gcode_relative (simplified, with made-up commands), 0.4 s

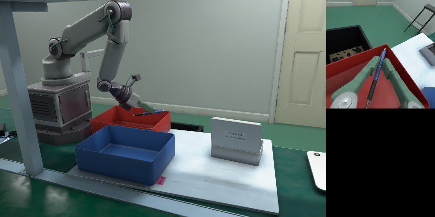R 346 97 107, 51 61 -60, 77 -64 0, 7. Camera 768 -794 456, -36 87 -33, 93 37 -3

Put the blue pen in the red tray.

G91 G1 X0.6 Y-0.9 Z-26.5 A0.0 B0.0 C0.0 S0.0
